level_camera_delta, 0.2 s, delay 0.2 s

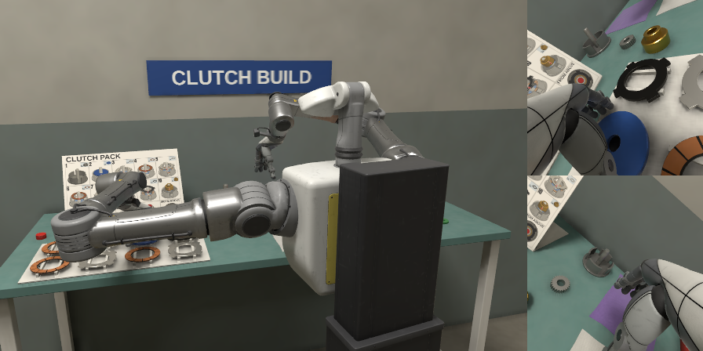R 2 351 1420, 0 100 0, -37 0 93, 104, tips 9 -10 133, 25 112 135, 7 113 135, -11 113 131. L -401 538 1275, 0 100 0, -42 0 -91, 104, tips 8 18 129, 25 -120 131, 6 -121 131, -11 -122 127. Base. Camera 564, 0 25 97, 100 0 0

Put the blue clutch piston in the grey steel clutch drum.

R500500500500500500500 L500500500500500500488t504474508i500500500m501519504r500500499
